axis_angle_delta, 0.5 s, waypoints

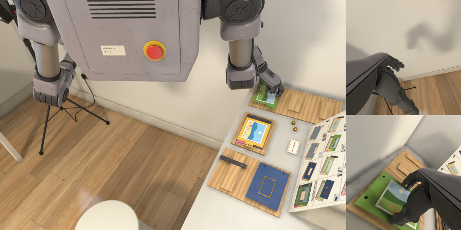R 424 -474 770, 0 -1 -100, -35 -94 1, 73, tips 15 1 125, 24 89 125, 5 89 125, -11 40 66, -27 38 59. L 487 386 893, 0 0 -100, -100 0 0, 96, tips 15 12 123, 26 -105 124, 5 -106 125, -16 -106 122, -40 -102 103. Base. Camera -543 -145 1619, 68 10 -73, 9 -99 -5

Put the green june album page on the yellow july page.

right position: 0.0 0.0 0.0; gripper: 5.6; thumb: 0.1 0.9 0.1; index: -0.1 -1.2 0.0; middle: 0.0 -1.1 0.0; ring: 0.0 0.0 -0.3; little: 0.0 0.0 -0.2
left position: 0.0 0.0 0.0
base: 0.0 0.0 0.0
